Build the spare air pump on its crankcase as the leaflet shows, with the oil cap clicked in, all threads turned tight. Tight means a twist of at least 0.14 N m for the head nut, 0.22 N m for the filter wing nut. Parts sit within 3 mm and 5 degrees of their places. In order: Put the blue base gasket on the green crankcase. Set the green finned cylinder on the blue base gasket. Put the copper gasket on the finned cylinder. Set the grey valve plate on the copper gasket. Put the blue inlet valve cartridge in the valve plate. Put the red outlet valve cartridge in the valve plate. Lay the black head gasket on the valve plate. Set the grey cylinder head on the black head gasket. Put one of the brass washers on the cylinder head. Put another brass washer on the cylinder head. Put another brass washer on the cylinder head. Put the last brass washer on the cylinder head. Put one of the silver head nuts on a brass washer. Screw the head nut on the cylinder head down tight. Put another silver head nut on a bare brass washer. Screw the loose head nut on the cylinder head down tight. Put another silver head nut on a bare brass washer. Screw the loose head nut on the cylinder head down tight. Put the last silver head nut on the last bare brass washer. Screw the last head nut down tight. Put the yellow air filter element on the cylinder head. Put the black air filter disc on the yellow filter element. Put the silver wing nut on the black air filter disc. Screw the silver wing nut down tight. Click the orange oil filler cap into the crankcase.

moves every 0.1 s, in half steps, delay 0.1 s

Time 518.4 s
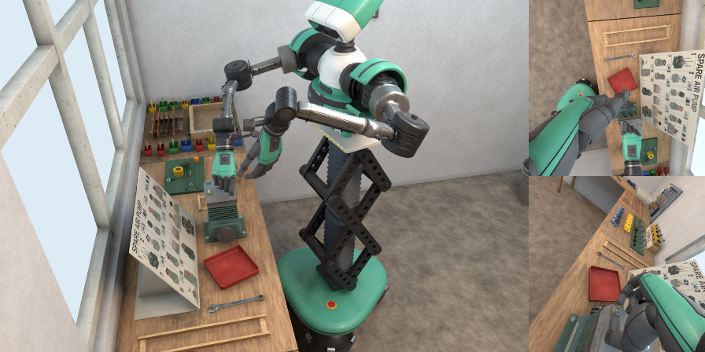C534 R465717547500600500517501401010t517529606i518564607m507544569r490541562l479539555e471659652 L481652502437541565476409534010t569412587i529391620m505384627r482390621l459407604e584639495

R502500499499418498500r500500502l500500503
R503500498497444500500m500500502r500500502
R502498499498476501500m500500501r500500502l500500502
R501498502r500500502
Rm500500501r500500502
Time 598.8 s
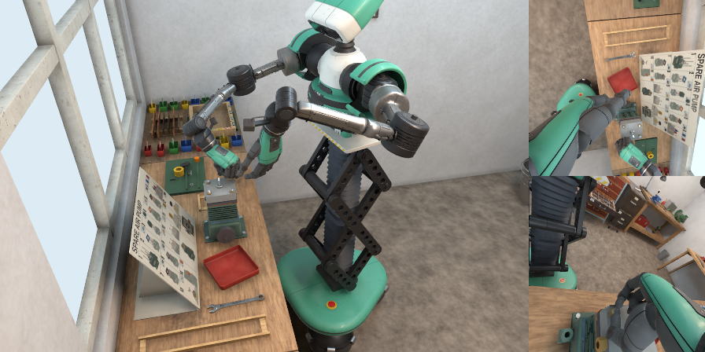C534 R463716565499600500592501460002t518533606i519557608m507545563r490542556l478542551e473658644 L481652502437541566476409534010t569412587i529391620m505384627r482390621l459407604e584639495

R497500502499560498500e482500569
R497500502500554500500
R498500501500532500500
hold
hold
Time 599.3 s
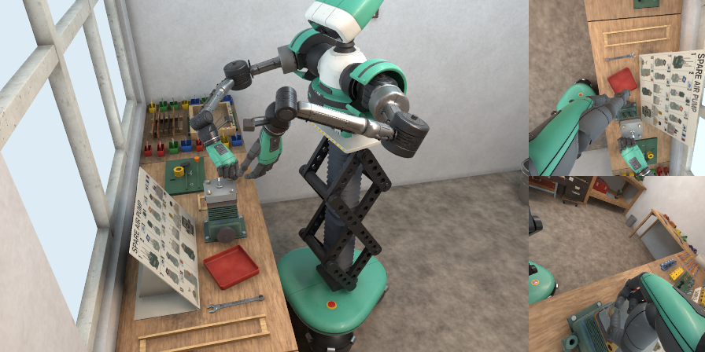C534 R462716565500600500568500427002t518534606i519557608m507545563r490542556l478542551e470659658 L481652502437541566476409534010t569412587i529391620m505384627r482390621l459407604e584639495

R497500502500524500500
R497500502500548500500t500507496i501490494r500501500
R495500503500558500500
R495500503498560501500e493478546
R497500502498560501500
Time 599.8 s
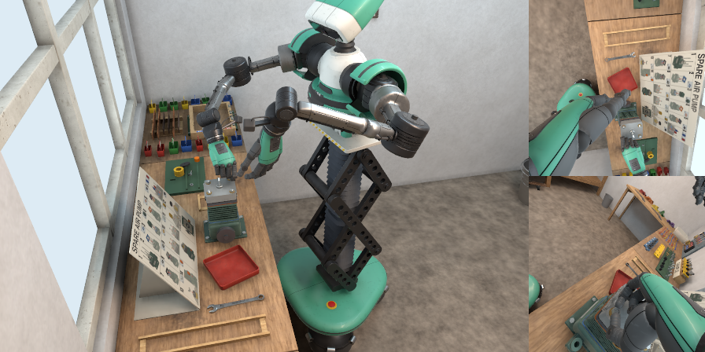C534 R462716565500600500541500409002t518534606i518557608m507545563r490543556l478542551e469658665 L481652502437541566476409534010t569412587i529391620m505384627r482390621l459407604e584639495

R497500502500560500500
R497500502499560498500
R497500502499560498500
R497500502500560500500
R497500502500560500500
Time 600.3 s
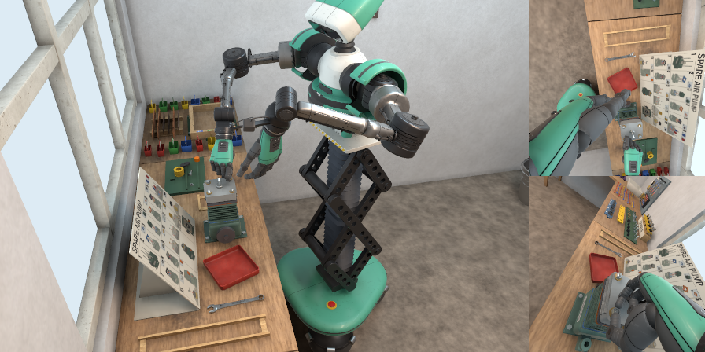C534 R462716565500600500487500401002t518534606i518557608m507545563r490543556l478542551e467651672 L481652502437541566476409534010t569412587i529391620m505384627r482390621l459407604e584639495

R497500502500560500500e500496493
R497498502500556500500
R497498502500534500500
R497498502498512501500
hold
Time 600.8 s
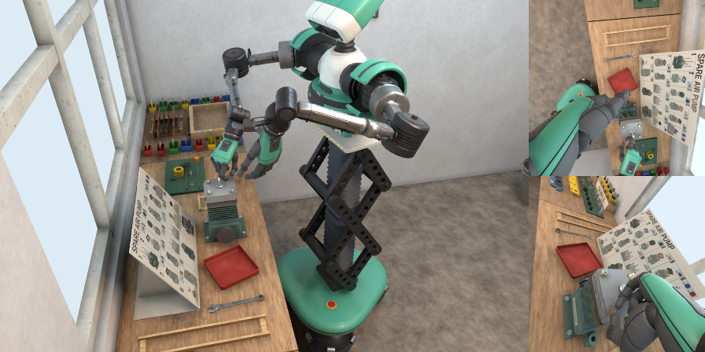C534 R462716566499600500447500415002t518534606i518557608m507545563r490543556l478542551e467651670 L481652502437541566476409534010t569412587i529391620m505384627r482390621l459407604e584639495

hold
hold
R498500501502496499500t500504498i501494497
R500500503502488499500t500501500i500499500
R500500503502462499500t500499500i500501500e498480511
R501502502502436499500t500498500i500502500
